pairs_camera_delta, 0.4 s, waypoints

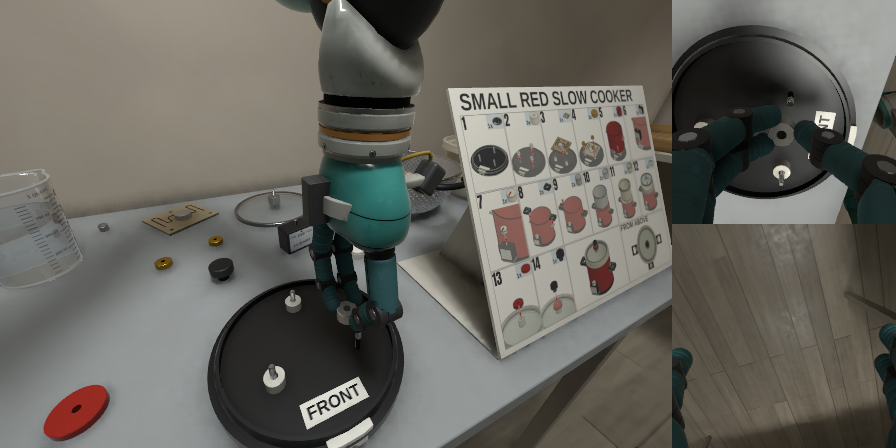R 498 -4 -49, 0 88 48, -16 -48 87, 126, tips 0 -75 146, 12 74 147, -12 74 147. L 14 77 249, -3 86 51, 47 46 -75, 10, tips 0 15 146, 12 -10 145, -12 -14 147. Base. Head 36 29. Camera 273, 0 -88 -48

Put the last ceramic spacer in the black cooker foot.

R: position x=+0 y=+0 z=+0 | L: position x=+4 y=+1 z=-1 rotation rx=+0.0 ry=+0.0 rz=-0.1 grip=-10 thumb thumb_x=+0 thumb_y=-4 thumb_z=-2 index index_x=+0 index_y=+1 index_z=+0 middle middle_x=+0 middle_y=+5 middle_z=-2 | head pan=-0.1 tilt=+0.0
